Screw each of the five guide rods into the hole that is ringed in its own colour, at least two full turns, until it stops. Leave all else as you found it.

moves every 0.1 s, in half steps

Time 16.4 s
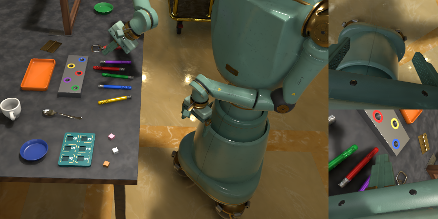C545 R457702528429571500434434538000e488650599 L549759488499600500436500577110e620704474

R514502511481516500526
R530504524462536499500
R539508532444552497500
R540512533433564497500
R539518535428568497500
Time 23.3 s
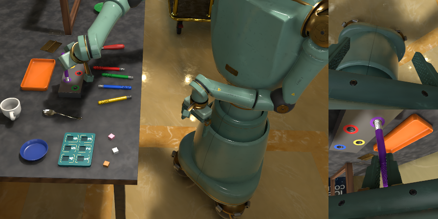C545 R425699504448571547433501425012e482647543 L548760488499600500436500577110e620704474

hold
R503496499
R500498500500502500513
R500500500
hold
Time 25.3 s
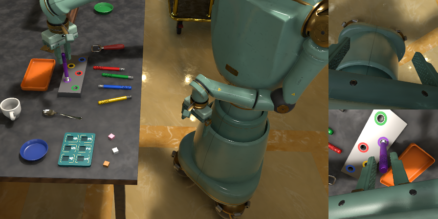C545 R425695504500600500433500426025e479641552 L549759488499600500436500577110e620704474

R502498501500498500500
R499500502500484500500
R499500502500470500475
R500500500500478500500
hold
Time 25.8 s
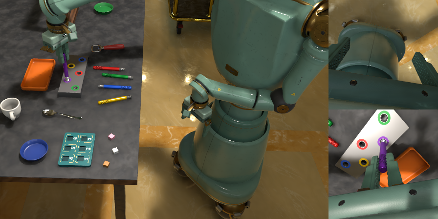C545 R425695504500600500444500417013e479642552 L549759488499600500436500577110e620704474

hold
R502498501500506500500
R502500501500544500500
R502500501500586500500
R502500501500604500500
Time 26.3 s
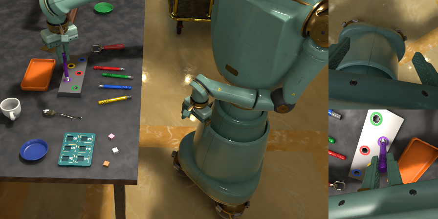C545 R425695504500600500415500447013e479641552 L549759488499600500436500577110e620704474

R500500500500608500500
R500500500500610500500
R500500500500608500500e498488503
R500500500500606500500
R500500500500608500500
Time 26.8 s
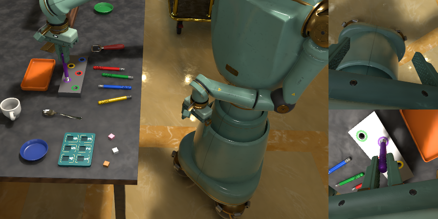C545 R425695504500600500410500544013e478639553 L549760488499600500436500577110e620704474

R500498500499608502500
R500498500499608502500
R500498500500608500500
R500498500500608500500
R500500500499608502500
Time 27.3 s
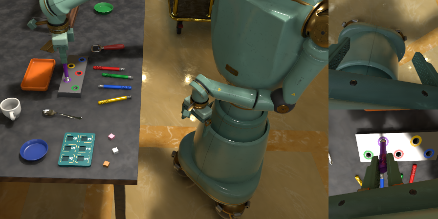C545 R425695504500600500490500599013e478638553 L549759488499600500436500577110e620704474

R500498500499608502500
R500498500500608500500
R500498500500608500500e500486500
R500498500499608502500
R499498502499602502511
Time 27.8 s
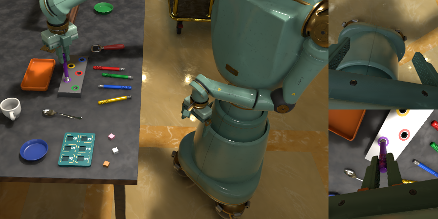C545 R425695504500600500579500562013e478636553 L549759488499600500436500577110e620704474

R499498502499564502500
hold
R502500501500502500500
R503500499500492500500
R501500498500450500500
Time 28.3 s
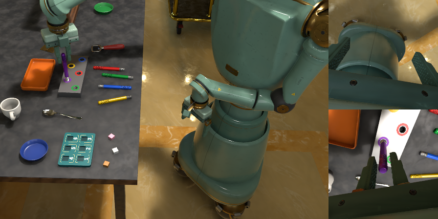C545 R425695504500600500586500552024e478635554 L549759488499600500436500577110e620704474

R500498500500406500500
R502498501500384500500
R502498501502380501500
R500500500502380501500
R501500498500380500500
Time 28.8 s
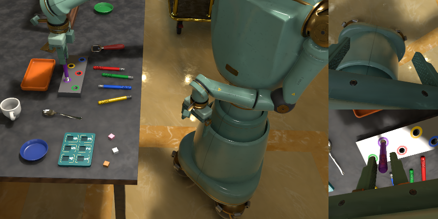C545 R425695504500600500495500600024e478638553 L549759488499600500436500577110e620704474

R500498500500380500500e501502498
R502498501502382501500
R502498501502382501500
R503500499500382500500
R500500500500380500500
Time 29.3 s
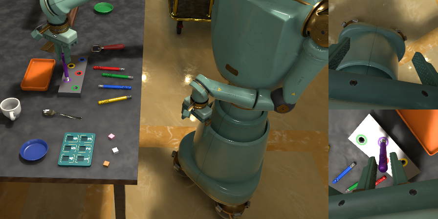C545 R425695504500600500408500540024e478640553 L549760488499600500436500577110e620704474

R500500500502380501500
R500500500502382501500
R500498500502380501500
R502498501500382500500e499500502
R502500501500382500500
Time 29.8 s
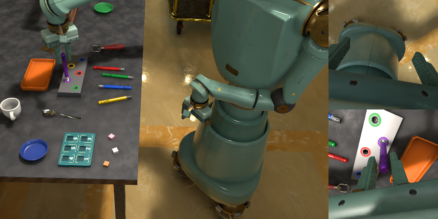C545 R425695504500600500423500436024e479641552 L549760488499600500436500577110e620704474

R500498500502380501500
R500498500502380501500
R502500501500380500500
R502500501500382500500
R500498500500382500500
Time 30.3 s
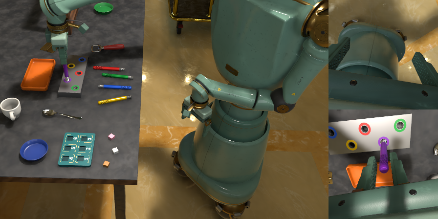C545 R425695504500600500525500403024e479643552 L549759489499600500436500577110e620704474

R501498498500390500476
R500500500500430500500
hold
hold
hold
R502500501
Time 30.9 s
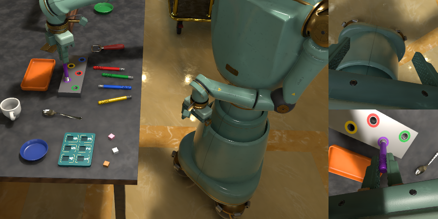C545 R425695504500600500562500422013e479644551 L549759488499600500436500577110e620704474

hold
hold
R500500500500548500500
R500500500500598500500e497490505
R500500500500618500500
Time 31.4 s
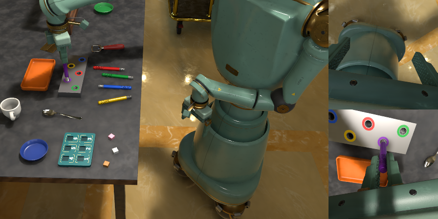C545 R425695504500600500531500405013e479643552 L549760488499600500436500577110e620704474

R502500501500618500500
R502500501500620500500
R500500500500620500500
R500500500500620500500
R502500501500620500500
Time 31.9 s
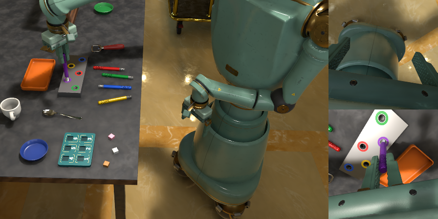C545 R425695504500600500428500430013e479642552 L549759488499600500436500577110e620705474

R502500501500620500500
R500500500500618500500
R500500500500618500500e501488503
R500500500500620500500
R502500501499620502500
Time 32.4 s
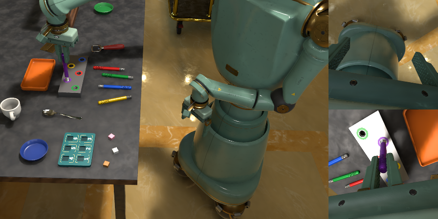C545 R425695504500600500406500534013e478639552 L549759489499600500436500577110e620704474

R502500501499620502500
R500500500500618500500
R500500500500618500500
R502500501499618502500
R502500501499618502500
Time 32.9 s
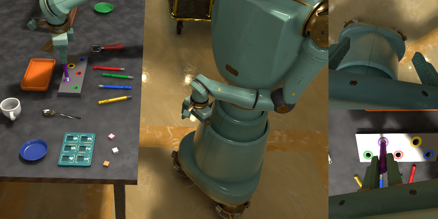C545 R425695504500600500489500599013e478638553 L549759488499600500436500577110e620704474

R500500500500620500500e500486500
R500500500500620500500
R500500500500620500500
R502500501499610502511
R502500501499570502500
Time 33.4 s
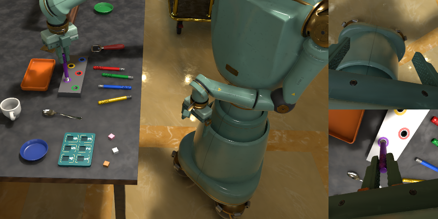C545 R425695504500600500583500555023e478636553 L549760488499600500436500577110e620704474

hold
R500498500500504500500
R500498500500492500500
R500498500500450500500
R502498501500406500500
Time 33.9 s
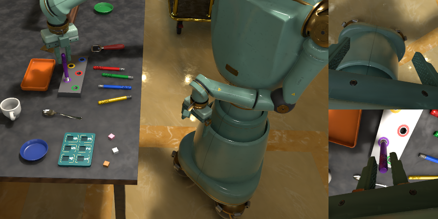C545 R425695504500600500581500559024e478636553 L549759488499600500436500577110e620704474

R502498501500384500500
R500500500500380500500
R500500500502380501500
R501500498502382501500e501502498
R503498499502380501500
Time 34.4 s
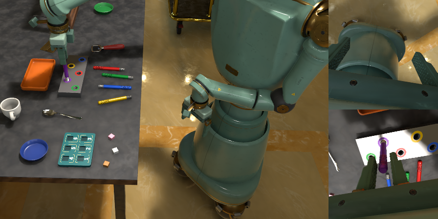C545 R425695504500600500484500599024e478638553 L549760488499600500436500577110e620704474

R502498501500382500500
R499500502501380498500
R500500500503380499500
R501498498502382501500
R502498501500382500500
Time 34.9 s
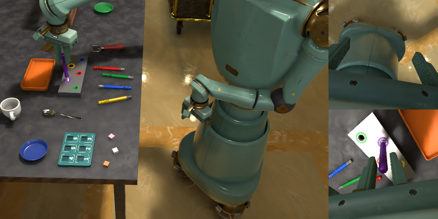C545 R425695504500600500404500530024e478640552 L549760488499600500436500577110e620704474

R502500501500380500500
R500500500500380500500
R500498500500382500500e502500501
R502498501502382501500
R502498501501380503500
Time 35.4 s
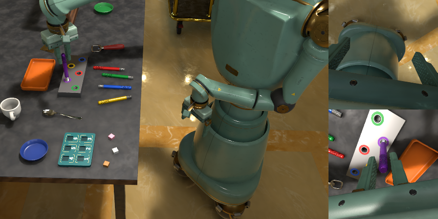C545 R425695504500600501431500427024e479641552 L549759488499600500436500577110e620704474

R500500500500382500500
R500500500500380500500
R500500500500380500500
R502498501500380500500
R503498499500390500476
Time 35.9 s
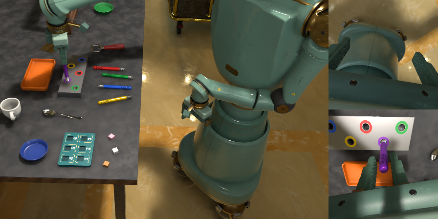C545 R425695504500600500535500406024e479643552 L549759488499600500436500577110e620704474

R500500500500430500500
R500500500
hold
R500500500500500500500
hold
hold
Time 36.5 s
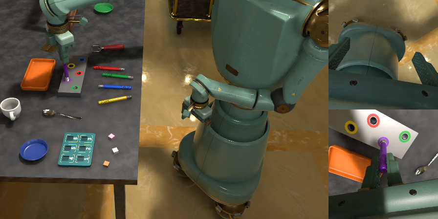C545 R425695504500600500562500422013e479644551 L549759488499600500436500577110e620704474

R500500500500548500500e498492503
R500500500499596502500
R500500500499612502500
R500500500500612500500
R500500500500614500500
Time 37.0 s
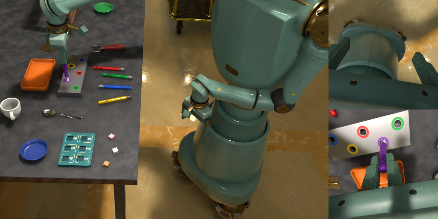C545 R425695504500600500490500400013e479643552 L549759488499600500436500577110e620704474

R500500500500614500500
R500500500500614500500
R500500500500614500500
R499500502499614502500e497490508
R501500503499614502500
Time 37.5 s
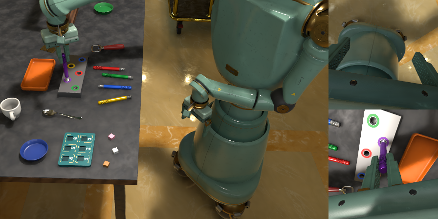C545 R425695504500600500408500461013e479641552 L549759488499600500436500577110e620704474

R499500502500614500500
R500500500500614500500
R502500501499614502500
R502500501499614502500
R502500501500614500500
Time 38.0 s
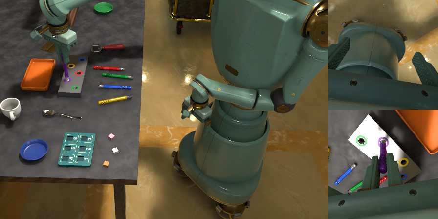C545 R425695504500600500421500561013e478640553 L549760488499600500436500577110e620704474

R502500501499614502500
R502500501499614502500e497488505
R502500501500614500500
R502500501500614500500
R502500501500614500500
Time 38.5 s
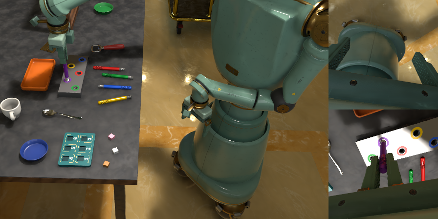C545 R425695504500600500516500599013e478637553 L549760488499600500436500577110e620704474

R502500501500614500500
R502500501499610502500
R502500501499590502500
R500498500500566500500
R499498502498536499500
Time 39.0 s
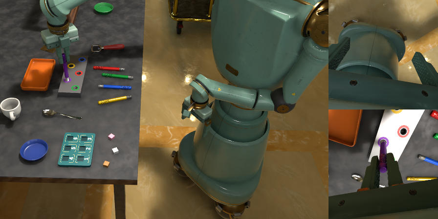C545 R425695504500600501586500551014e478636553 L549760488499600500436500577110e620704474

hold
hold
R500498500500502500500
R501500498500502500525
hold
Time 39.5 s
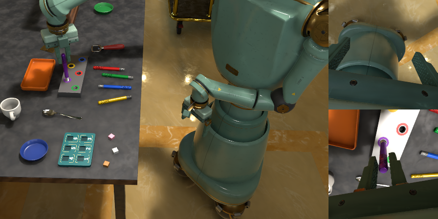C545 R425696504500600500589500546036e478636553 L549759488499600500436500577110e620704474

hold
R500498500
R500492500
R502460501
R507432500501498503500
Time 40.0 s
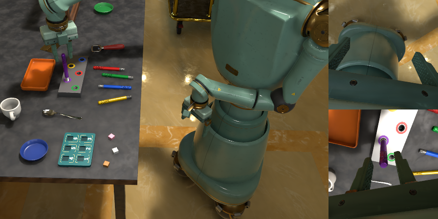C545 R425690504500600500589500546038e478635553 L549760488499600500436500577110e620704474

R535446501500486507500e491470551
R567478500501472513500
R591502499504458519500
R602512497506448523488
R605524496510444525500
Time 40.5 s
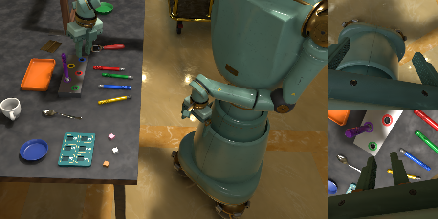C545 R446687503482598501567511574026e477631570 L549759488499600500436500577110e620704474

R602530497513442528500
R598540496516442527500
R592550498520442527500
R580566497523446527500
R569578497523452524500
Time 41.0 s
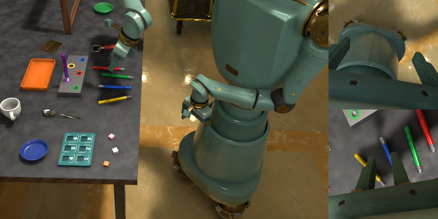C545 R469701502457590502518507598026e477638571 L549759488499600500436500577110e620704474

R544572498517464518500
R522558500511476512500
R509534501506486506500
hold
hold
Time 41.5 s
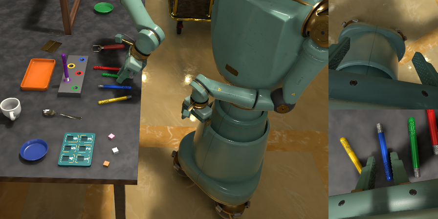C545 R474711501450586501502500600026e479645567 L549759488499600500436500577110e620704474

hold
hold
R500524500
R500548500502500501500
R502550501
R502538501
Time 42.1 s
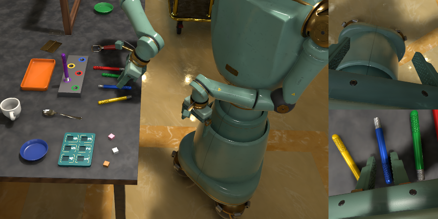C545 R473719501449586502502499600026e480649566 L549760488499600500436500577110e620704474

R502524501
R502514501
hold
R500500500
R500500500500500500474
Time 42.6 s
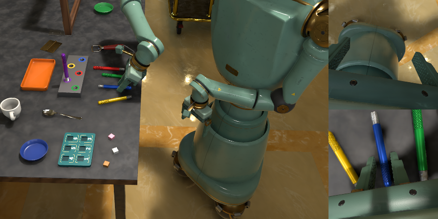C545 R474722501449586501502499600026e480651566 L549759488499600500436500577110e620704474

hold
hold
hold
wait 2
R499474502506486502500
R495448504517468504500
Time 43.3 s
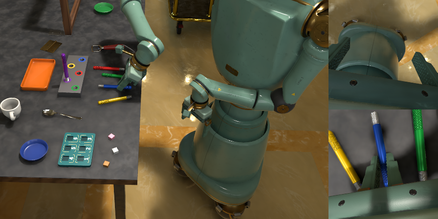C545 R474721502449586501498498600013e480650566 L549760488499600500436500577110e620704474

R482438512530442510500
R470442521541420514500
R464450527547412519500e494456546
R463460528551410521500
R464466529554412523500
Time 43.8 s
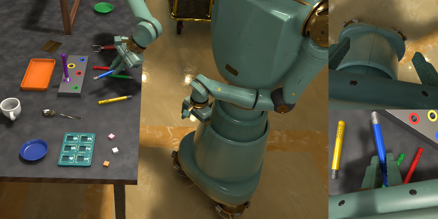C545 R466706507441580493438460567013e478640577 L549759488499600500436500577110e620704474

R463470531556414527500
R462476533558416528500
R462478533560418529500
R462480533560420532500e512476551
R464480534562422533500e515476550
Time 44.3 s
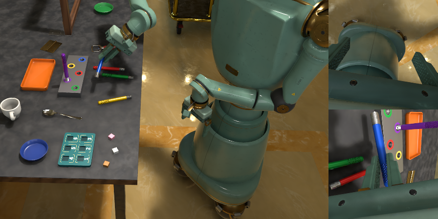C545 R456700516431571483433429479013e481634591 L549760488499600500436500577110e620704474

R460482536564424537500e518480552
R459482538568426539500
R455484540569428540500
R454484542570430543500
R450486544569434545500
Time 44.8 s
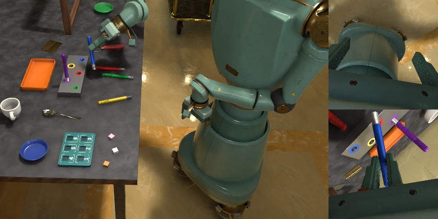C545 R444696526424559474496455411013e488630605 L549759488499600500436500577110e620704474

R449488546567438543500
R455492540555452536500e533508545
R466498530540468526500
R482500517522484514500
hold
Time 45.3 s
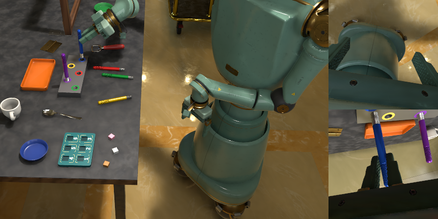C545 R434694535420551468538501407013e494631614 L549759489499600500436500577110e620704474

hold
hold
hold
R500508500
R500516500
R500514500
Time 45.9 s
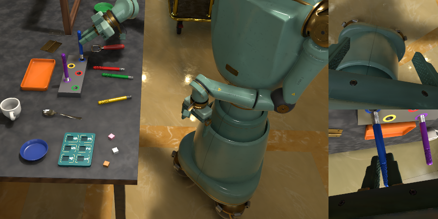C545 R434696535420550468538501407013e493631613 L549759488499600500436500577110e620704474

R500510500
R500506500
R500504500
R500504500
R500504500500502500500
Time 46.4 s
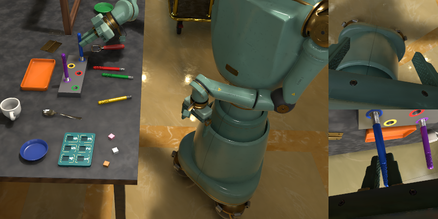C545 R434698535420551468538501407013e493632612 L549759488499600500436500577110e620704474

R500504500498522499500
R499504502498542499500
R500504500500550500500
R500504500498552499500
R500504500498554499500e464512419
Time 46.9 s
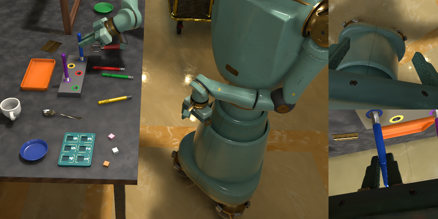C545 R434698535414550497504501400013e485634599 L549759488499600500436500577110e620704474

R500504500498554499500
R500504500498552499500
R502502501498548499500
R503498499498530499500
R503494499
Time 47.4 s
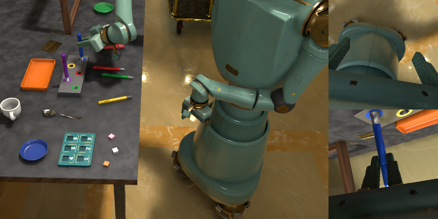C545 R434698536420551533462501407013e479638582 L549760488499600500436500577110e620704474

hold
hold
R500496500
R500498500500500500513
hold
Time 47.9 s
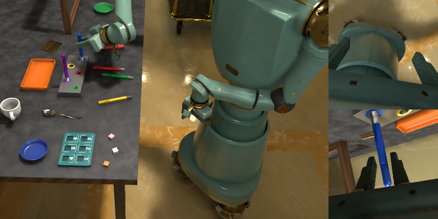C545 R434698535421551533462501408026e479638582 L549759488499600500436500577110e620704474

hold
hold
R502500501498500499500
R502498501493500486500
R500496500487500468500
R502494501484500451500
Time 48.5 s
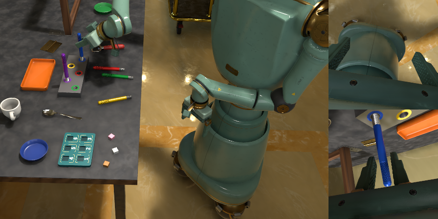C545 R434698536430565530462501408026e480636585 L549759488499600500436500577110e620704474

R503492499479500441500
R503492499474502438500
R503492499472502437500
R500490500473500435500
R501490498475498439500
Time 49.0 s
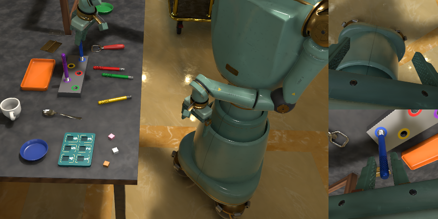C545 R434696535479597510461501408026e481630592 L549759488499600500436500577110e620704474

R501490498479500451500
R503492499487500465500
R503496499492500483500
hold
R501500503500500500500
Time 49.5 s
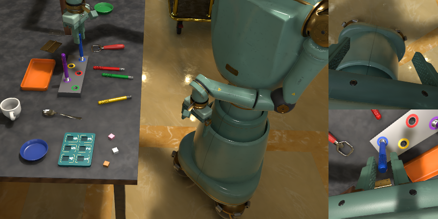C545 R434694535500600500462500408026e481630590 L549759488499600500436500577110e620704474

hold
hold
hold
R502500501501500498474
hold
hold
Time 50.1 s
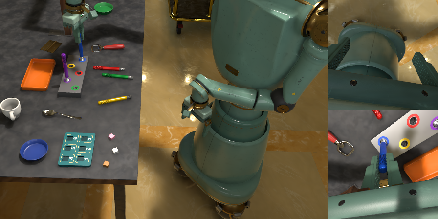C545 R434695535501600501462501408013e481630589 L549759488499600500436500577110e620704474

hold
R502498501500508500500
R502498501500548500500e498488499
R502498501500590500500
R500498500500610500500
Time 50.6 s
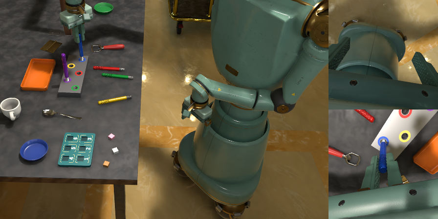C545 R434695535501600500425501434013e480629589 L549760488499600500436500577110e620704474

R500498500500612500500
R500498500499612502500
R500498500499614502500
R500498500500614500500e499484497
R500498500500614500500
